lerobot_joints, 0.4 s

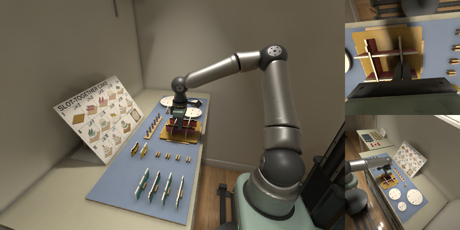R joints 93 45 84 115 -49 68 12, 406 -235 56, 0 0 -100, 2 100 0, 3. Torso joints 421. Base. Camera 274 419 518, 22 -84 -50, -97 -23 -3
{"j1.pos": 93.1, "j2.pos": 44.8, "j3.pos": 83.8, "j4.pos": 114.8, "j5.pos": -49.0, "j6.pos": 68.4, "j7.pos": 12.0, "grip.pos": 3, "t1.pos": 421.1, "forward.pos": 0.0, "left.pos": 0.0, "turn_left.pos": 0.0}

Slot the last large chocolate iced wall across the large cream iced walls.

{"j1.pos": 93.0, "j2.pos": 44.9, "j3.pos": 83.5, "j4.pos": 115.0, "j5.pos": -49.2, "j6.pos": 68.1, "j7.pos": 12.2, "grip.pos": 12, "t1.pos": 420.7, "forward.pos": 0.0, "left.pos": 0.0, "turn_left.pos": 0.0}
